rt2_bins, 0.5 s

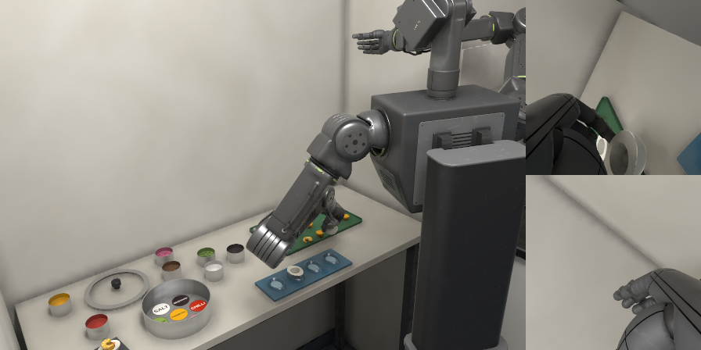R 502 17 655, 51 86 -2, 83 -50 -25, 81, tips 13 -10 103, 18 89 104, 3 90 105, -11 90 102, -24 88 86. L 389 142 91, 35 17 -92, -44 90 0, 24, tips 13 -14 104, 13 -65 105, 5 -37 55, -9 -35 49, -18 -34 45. Base. Camera -883 573 871, 90 -16 -40, -20 -98 -6

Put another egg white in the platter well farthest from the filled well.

0 128 128 128 128 128 128 0 128 128 128 128 128 128 128 128 128 128 128 128 128 128 128 94 137 104 127 129 120 225 128 128 128 128 128 128 128 128 128 128 128 128 128 128 128 128 128 128
